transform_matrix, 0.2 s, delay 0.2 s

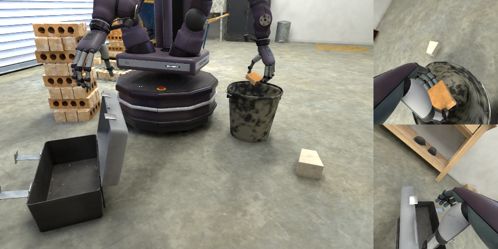R 674 49 427, 0 0 -100, 100 0 0, 114, tips 15 -24 137, 21 109 141, 4 109 141, -13 110 136, -28 111 118. L 96 513 333, -24 -34 -91, -50 -76 41, 61, tips 15 -5 140, 21 -81 140, 4 -81 140, -12 -80 136, -27 -78 121. Camera 1350 582 649, -85 -29 -43, -32 95 0
right matrix: 0.001 1.000 -0.002 0.674 1.000 -0.001 -0.002 0.049 -0.002 -0.002 -1.000 0.427; gripper: 0.114; thumb: 0.015 -0.024 0.137; index: 0.021 0.109 0.141; middle: 0.004 0.109 0.141; ring: -0.013 0.110 0.136; little: -0.028 0.111 0.118
left matrix: 0.832 -0.498 -0.243 0.096 -0.554 -0.761 -0.337 0.513 -0.017 0.415 -0.910 0.333; gripper: 0.061; thumb: 0.015 -0.005 0.140; index: 0.021 -0.081 0.140; middle: 0.004 -0.081 0.140; ring: -0.012 -0.080 0.136; little: -0.027 -0.078 0.121

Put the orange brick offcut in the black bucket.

right matrix: 0.001 1.000 -0.001 0.674 1.000 -0.001 -0.001 0.049 -0.001 -0.001 -1.000 0.427
left matrix: 0.825 -0.488 -0.286 0.096 -0.563 -0.760 -0.326 0.512 -0.058 0.430 -0.901 0.312; gripper: 0.046; thumb: 0.015 -0.034 0.136; index: 0.021 -0.064 0.137; middle: 0.005 -0.072 0.139; ring: -0.012 -0.076 0.136
